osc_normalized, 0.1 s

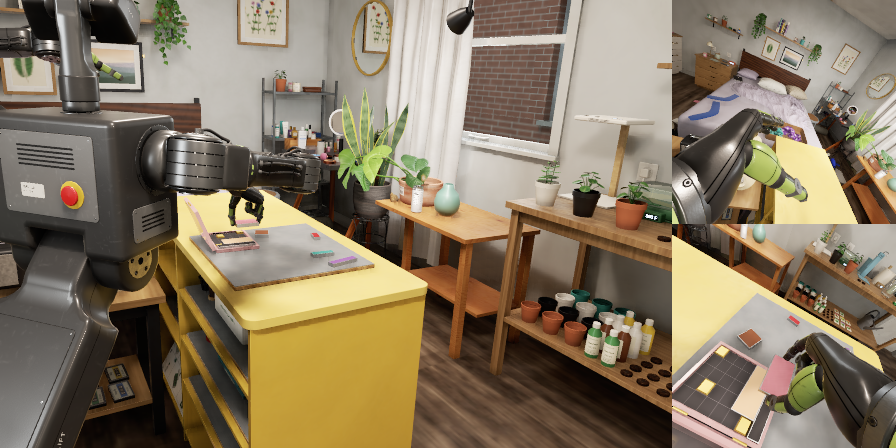R 559 -45 93, 13 15 -98, 73 -69 -1, 41, tips 16 9 124, 15 83 125, 7 45 63, -10 43 56, -22 42 51. L 424 285 486, 84 -30 -45, -39 -91 -12, 96, tips 15 12 123, 21 -106 124, 4 -106 125, -13 -107 122, -28 -104 102. Base. Camera -744 -720 511, 92 28 -28, 31 -95 4

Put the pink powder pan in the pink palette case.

[0.039, 0.106, -0.037, -0.003, -0.012, -0.011, 0.47, 0.000, 0.000, 0.000, 0.000, 0.000, 0.000, 0.000, 0.000, 0.000, 0.000, 0.000, 0.000, 0.000, 0.000, 0.000, 0.000, 0.002, 0.000, 0.000, 0.000, 0.000, -1.00, 0.000, 0.000, 0.000, 0.000, 0.000, 0.000, 0.000, 0.000, 0.000, 0.000, 0.000, 0.000, 0.000, 0.000, 0.000, 0.000, 0.000, 0.000]
